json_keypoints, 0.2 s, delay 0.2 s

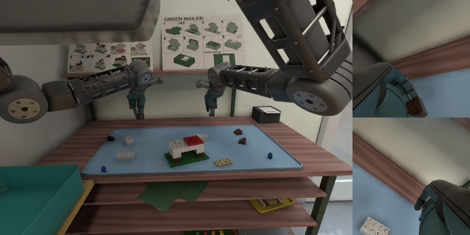R 511 -365 130, 0 -1 -100, 100 -5 0, 31, tips 16 15 108, 16 79 108, 7 44 75, -10 40 66. L 523 -43 143, 0 1 -100, -90 -44 0, 27, tips 15 -25 124, 24 -66 125, 6 -67 125, -10 -42 56. Base. Camera -257 -168 399, 94 -5 -34, -7 -100 -3
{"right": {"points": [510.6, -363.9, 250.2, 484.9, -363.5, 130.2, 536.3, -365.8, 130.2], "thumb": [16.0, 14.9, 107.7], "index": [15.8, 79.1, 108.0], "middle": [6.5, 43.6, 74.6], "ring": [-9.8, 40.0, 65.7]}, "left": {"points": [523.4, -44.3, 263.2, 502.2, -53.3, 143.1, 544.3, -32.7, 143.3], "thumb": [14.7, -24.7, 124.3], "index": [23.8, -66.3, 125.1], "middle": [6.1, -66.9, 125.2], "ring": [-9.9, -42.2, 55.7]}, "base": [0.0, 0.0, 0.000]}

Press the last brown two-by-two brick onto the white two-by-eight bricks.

{"right": {"points": [510.3, -363.8, 250.1, 484.3, -363.3, 130.1, 536.3, -365.7, 130.1], "thumb": [15.7, 14.4, 107.2], "index": [15.8, 79.0, 107.9], "middle": [6.5, 43.6, 74.7], "ring": [-9.8, 40.5, 65.1]}, "left": {"points": [451.6, -163.0, 276.1, 437.3, -154.9, 156.1, 465.1, -170.6, 156.0], "thumb": [15.9, -39.5, 120.7], "index": [22.9, -59.3, 123.4], "middle": [6.0, -61.3, 123.0], "ring": [-9.9, -41.8, 56.5]}, "base": [-0.1, 0.0, 0.000]}
